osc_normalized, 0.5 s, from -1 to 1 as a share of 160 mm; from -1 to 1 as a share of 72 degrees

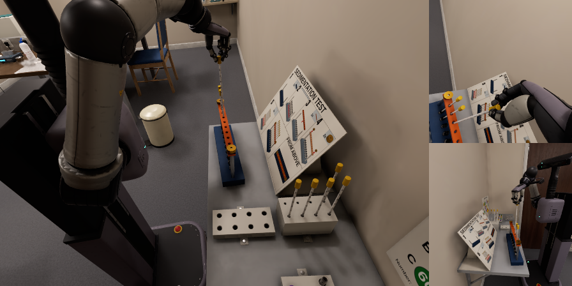R 392 194 1186, 3 2 -100, 92 39 3, 4, tips 13 29 104, 20 45 105, 5 46 105, -8 36 47. Base. Camera 310 -466 1437, 4 74 -67, 99 -14 -9

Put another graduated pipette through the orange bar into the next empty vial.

[0.001, -0.002, -0.053, 0.004, -0.004, 0.000, 1.00, 0.000, 0.000, 0.000, 0.000, 0.000, 0.000, 0.000, 0.000, 0.000, 0.000, 0.000, 0.000, 0.000, 0.000, 0.000]
